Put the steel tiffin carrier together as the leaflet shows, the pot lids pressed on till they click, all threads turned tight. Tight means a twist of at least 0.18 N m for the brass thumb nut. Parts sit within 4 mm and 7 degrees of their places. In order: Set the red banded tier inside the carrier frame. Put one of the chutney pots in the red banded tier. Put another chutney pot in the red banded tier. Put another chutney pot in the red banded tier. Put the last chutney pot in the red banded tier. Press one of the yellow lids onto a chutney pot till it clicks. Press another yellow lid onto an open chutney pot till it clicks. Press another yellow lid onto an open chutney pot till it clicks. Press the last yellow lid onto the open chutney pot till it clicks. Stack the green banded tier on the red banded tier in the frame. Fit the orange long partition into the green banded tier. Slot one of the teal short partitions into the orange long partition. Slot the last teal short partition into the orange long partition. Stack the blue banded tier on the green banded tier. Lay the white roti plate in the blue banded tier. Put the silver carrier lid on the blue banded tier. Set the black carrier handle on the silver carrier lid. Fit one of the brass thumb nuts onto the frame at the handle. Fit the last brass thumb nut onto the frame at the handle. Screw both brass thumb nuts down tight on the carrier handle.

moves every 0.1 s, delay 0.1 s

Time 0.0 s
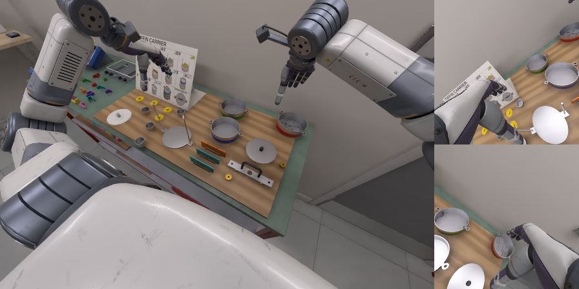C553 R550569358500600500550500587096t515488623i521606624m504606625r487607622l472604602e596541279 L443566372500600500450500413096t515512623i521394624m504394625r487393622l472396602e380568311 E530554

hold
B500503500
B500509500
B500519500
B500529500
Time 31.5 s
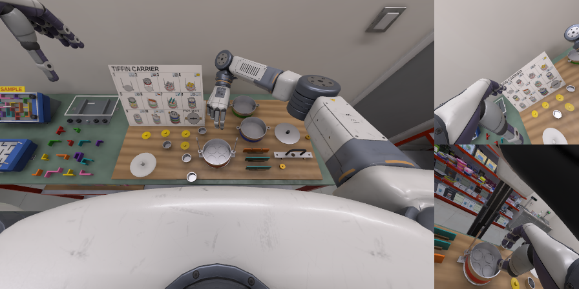C562 R500620339496593464475464410031t515524625i524570625m506570625r490540566l478539559e557568323 L410548332500600500501500400096t515512623i521394624m504394625r487393622l472396602e357541259 E500563

L500494500e499488496
hold
R500500500
hold
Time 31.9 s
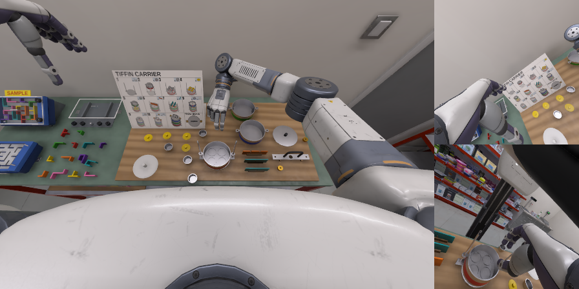C562 R500623339496593464475464410031t515524625i524570625m506570625r490540566l478539559e557570323 L410550332500600500501500400096t515512623i521394624m504394625r487393622l472396602e356542258 E500563

hold
hold
Rt500499500i500501501m500499500
Rt499491501i498510502m499492496
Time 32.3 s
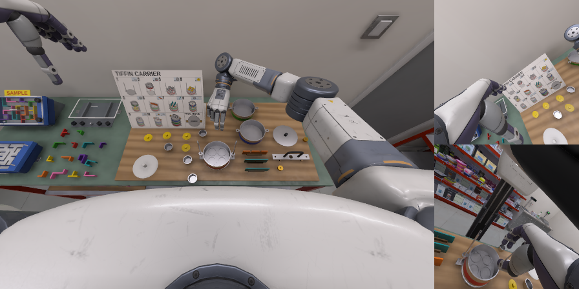C562 R500622339496593464475464410032t515524625i524571625m506570625r490540566l478539559e557570323 L410550332500600500501500400096t515512623i521394624m504394625r487393622l472396602e356542258 E500563

Rt500479501i496523502m499481479
Rt500470499i494529498m500475460
Rt501474497i494523496m500485460
Rt500484497i495512497m501496477
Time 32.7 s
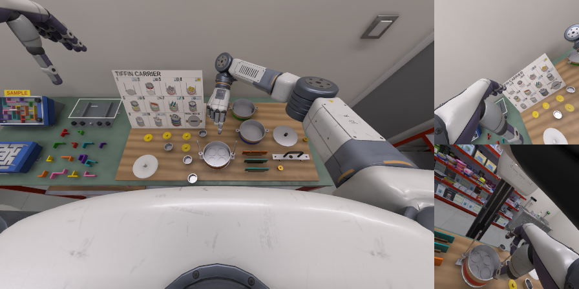C562 R500622339496593464475464410063t515495625i518601625m505544586r490540566l478539559e557570323 L410550332500600500501500400096t515512623i521394624m504394625r487393622l472396602e356542258 E500563

Rm501498491
Rm500500495
hold
hold
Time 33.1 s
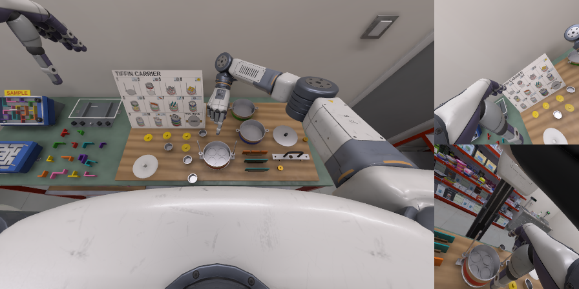C562 R500622339496593464475464410071t515488623i515604624m506544575r490540566l478539559e557570323 L410550332500600500501500400096t515512623i521394624m504394625r487393622l472396602e356542258 E500563

R497504502501502499500t501512501i500488501
R493509504503506498500
R488516507505510496500t500514501i500488500
R484520510506514495500t500513500i500490500
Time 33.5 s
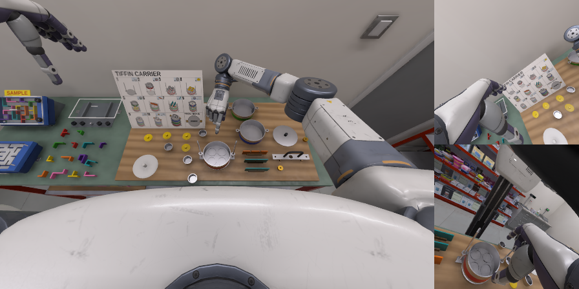C562 R498625340497594467470467411054t516499624i515592626m506544574r490540566l478539559e556570323 L410550332500600500501500400096t515512623i521394624m504394625r487393622l472396602e356542258 E500563

R482524512507516494500t500508500i500494500
R481526513508517495500t501525498i502476498m501499497r500500498l500501498
R480527513509517495500t500506500i500494500m500499500r499500500l501500500
R480527513509517496500t499497500i499504500m500500501r500500501
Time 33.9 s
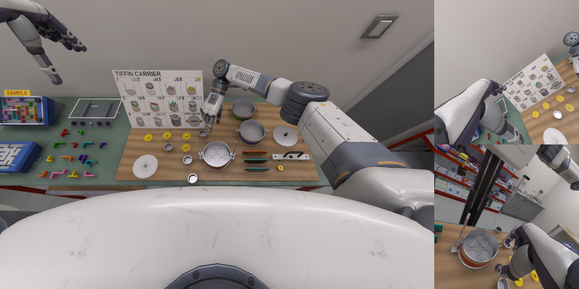C562 R490635346498597477447480418023t516520624i516572625m506543573r490540565l479539559e553574322 L410550332500600500501500400096t515512623i521394624m504394625r487393622l472396602e356542258 E500563

R481528512508518496500l500500501
R481528512508518497500e496507498
R481529512508518497500t500498500i500502500
R481530512509517498500
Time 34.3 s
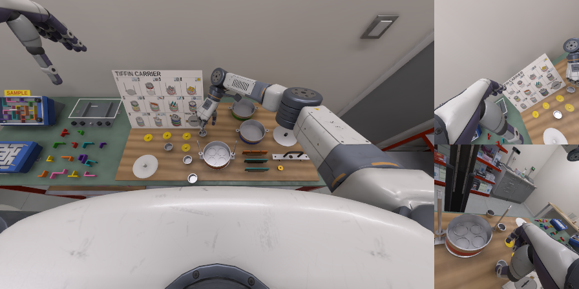C562 R483646351499599488428491431038t515511624i515583626m506544574r490540566l478539560e551577321 L410550332500600500501500400096t515512623i521394624m504394625r487393622l472396602e356542258 E500563

R482532512509517498500
R483532511508515499500
R487529508506511499500
R492523505504507500500
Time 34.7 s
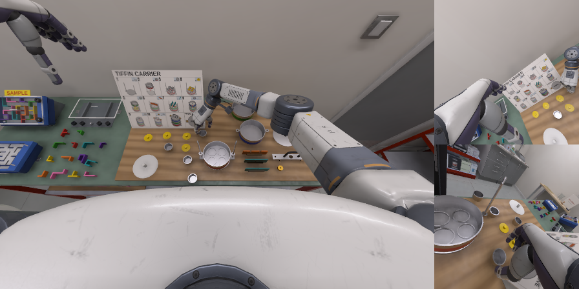C562 R476658355500600498416499446038t515510624i515583626m506544574r490540566l478539560e547582318 L410550332500600500501500400096t515512623i521394624m504394625r487393622l472396602e356542258 E500563

R496513502
R499505501501501500500
hold
hold
hold
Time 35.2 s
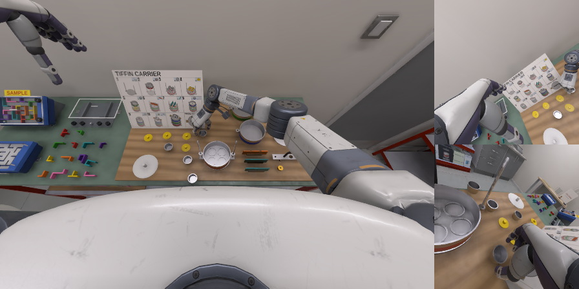C562 R475662356500600500414500449038t515510624i515583626m506544574r490540566l478539560e545584317 L410550332500600500501500400096t515512623i521394624m504394625r487393622l472396602e356542258 E500563

R500505500t500505500i500495500
R500511499
R500515498t500505500i500495500
R500513499500501500500t500504500i500495500
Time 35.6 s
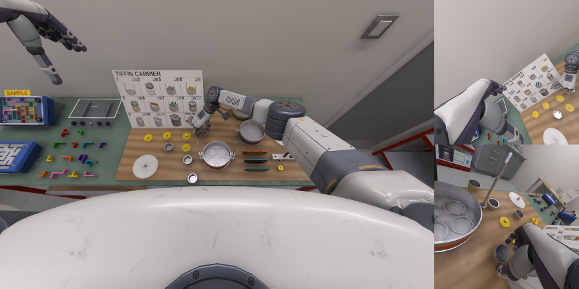C562 R476665356500600500414500449031t515515624i515578626m506544574r490540566l478539560e544585316 L410550332500600500501500400096t515512623i521394624m504394625r487393622l472396602e356542258 E500563

R500508500t500504500i500495500
R500503500t500504500i500495500
Rt500504500i500494500
R500500500t500504500i500494500
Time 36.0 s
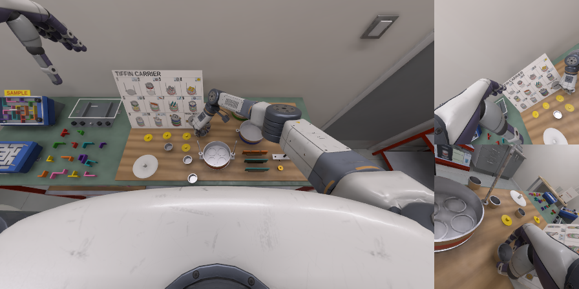C562 R475667356500600500414500449024t515519625i515573626m506544574r490540566l478539560e542587315 L410550332500600500501500400096t515512623i521394624m504394625r487393622l472396602e356542258 E500563

Ri500496499
Rt501511498i501489497m500500497r500500498l501500498
Rt501519496i502482495r500500497
R500495500t502521495i503481495m500500497r500500497l501500497
R500486499t502521495i503480495m500500497r500500497e511491506
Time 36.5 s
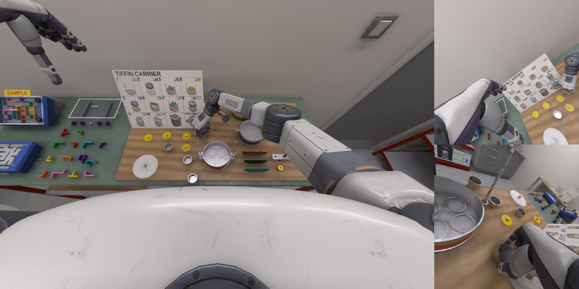C562 R475667356500600500414500449022t515520624i515571625m506544572r490540564l479539558e543586315 L410550332500600500501500400096t515512623i521394624m504394625r487393622l472396602e356542258 E500563

R503476495500498500500m500500497r500500497l501500498e523486509
R507468487500496500500m500500497r500500497l500500498e533484510
R512466476499493500500m500500497r500500497l500500498e542484507
R517466465499490501500e546483505
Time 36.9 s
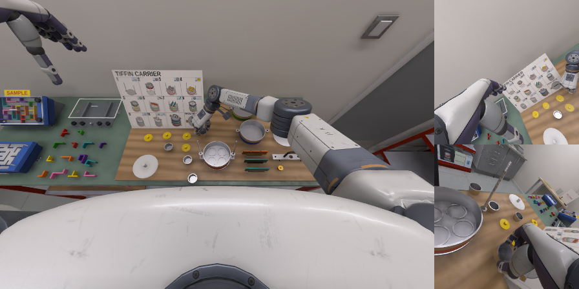C562 R477660354500600500415500447022t515521624i516571625m506544568r490540561l479539555e550582318 L410550332500600500501500400096t515512623i521394624m504394625r487393622l472396602e357542258 E500563

R521474457499488500500m500500497r500501497l500501498
R523481454500487500500
R520491458499488500500m500500497l500501498
R515501468499490500500m500501498r499501499
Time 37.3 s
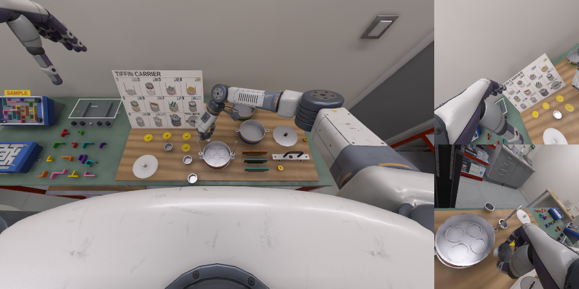C562 R485648337500600501425500434022t515521624i516571625m506544565r490541557l479540552e570577319 L410550332500600500501500400096t515512623i521394624m504394625r487393622l472396602e356542258 E500563

R509514480499494500500
R505526490499497500500e499511496
R502532497r500501499l500501499
R500530499
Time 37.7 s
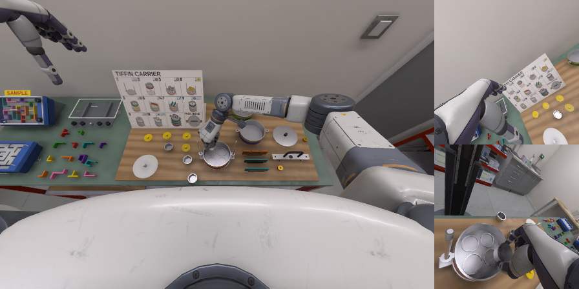C562 R489654329500600499430499429022t515521624i516571625m506545563r490542557l478541552e571580317 L410550332500600500501500400096t515512623i521394624m504394625r487393622l472396602e356542258 E500563

R500520500
R500510500
hold
hold
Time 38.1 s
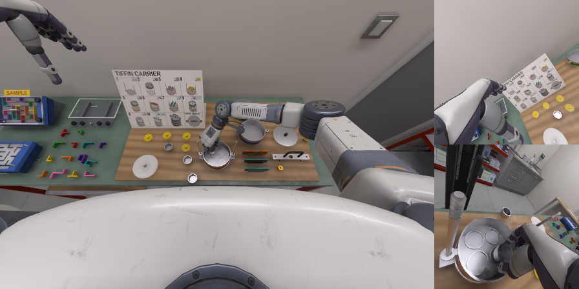C562 R489661329500600499430499429022t515521624i516571625m506545563r490542556l478542551e570583316 L410550332500600500501500400096t515512623i521394624m504394625r487393622l472396602e356542258 E500563

hold
R500502499501500500500
R499505498502500500500
R500508498
R500508499
